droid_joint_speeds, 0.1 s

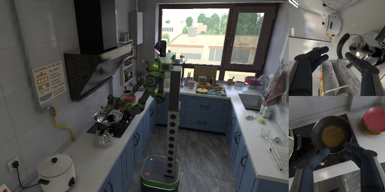R joints 29 -8 132 48 -97 80, 480 -323 487, 56 -13 -82, -24 -97 -1, 34, tips 0 -26 145, 12 25 146, -12 25 147. L joints -13 20 85 -31 -103 99, 591 287 459, 4 94 -35, 14 -35 -93, 42, tips 0 30 146, 12 -29 147, -12 -29 147. Torso joints 768. Base. Camera -236 1931 1437, 21 -90 -38, -97 -23 0

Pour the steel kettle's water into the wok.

[0.00, 0.00, 0.00, 0.00, 0.00, 0.00, 0.73, 0.000, 0.000, 0.000, 0.000, 0.000, 0.000, 0.000, 0.000, 0.000, 0.27, -0.14, -0.05, 0.05, 0.36, -0.27, 0.64, 0.000, 0.000, 0.000, 0.000, 0.000, 0.000, 0.000, 0.000, 0.000, 0.000, 0.000, 0.000, 0.00]
